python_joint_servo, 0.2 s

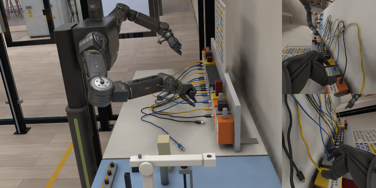R joints 28 67 -45 115 63 -32 -51, 514 -237 89, 64 -10 -77, 19 98 3, 19, tips 13 17 105, 13 61 106, 5 36 62, -8 34 56, -18 32 50. L joints 9 99 -35 100 160 -39 -143, 455 420 143, 64 -3 -77, 0 100 -3, 19, tips 13 -18 105, 13 -62 106, 5 -36 62, -8 -34 56, -18 -32 50. Torso joints 779. Base. Camera 486 -1642 721, -14 92 -38, 99 11 -10
right.servo_j([0.489, 1.165, -0.792, 2.011, 1.105, -0.557, -0.887])
right.gripper.move(0.019)
right.move_thumb(0.013, 0.017, 0.105)
right.move_index(0.013, 0.061, 0.106)
right.move_middle(0.005, 0.036, 0.062)
right.move_ring(-0.008, 0.034, 0.056)
right.move_little(-0.018, 0.032, 0.050)
left.servo_j([0.157, 1.736, -0.617, 1.747, 2.800, -0.685, -2.496])
left.gripper.move(0.019)
left.move_thumb(0.013, -0.018, 0.105)
left.move_index(0.013, -0.062, 0.106)
left.move_middle(0.005, -0.036, 0.062)
left.move_ring(-0.008, -0.034, 0.056)
left.move_little(-0.018, -0.032, 0.050)
torso.move(0.779)
base.move(0.000, 0.000, 0.000)

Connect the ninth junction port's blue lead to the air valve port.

right.servo_j([0.451, 1.338, -0.795, 1.926, 1.474, -0.415, -1.194])
right.move_thumb(0.013, 0.016, 0.105)
right.move_index(0.013, 0.062, 0.105)
right.move_little(-0.018, 0.033, 0.049)
left.servo_j([0.156, 1.737, -0.617, 1.748, 2.799, -0.684, -2.494])
left.move_thumb(0.013, -0.018, 0.104)
left.move_index(0.012, -0.062, 0.106)
left.move_middle(0.005, -0.037, 0.062)
left.move_little(-0.017, -0.032, 0.049)
